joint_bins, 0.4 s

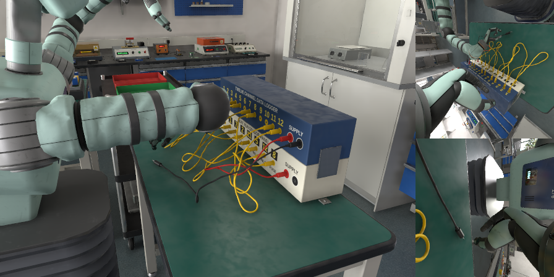R joints 103 23 -86 82 -64 91 8, 363 113 74, -18 55 -82, -94 -34 -3, 9, tips 13 24 104, 13 54 105, 6 37 62. L joints 152 103 -100 102 -89 99 73, 464 353 403, 65 28 -71, 0 93 37, 9, tips 13 -24 104, 13 -55 105, 5 -37 62. Torso joints 177. Base. Camera 218 -733 458, 31 87 -39, 94 -34 -1

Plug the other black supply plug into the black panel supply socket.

125 115 122 112 124 141 105 28 128 128 128 128 128 128 128 128 128 128 128 128 128 128 128 128 28 128 128 128 128 128 128 128 128 128 128 128 128 128
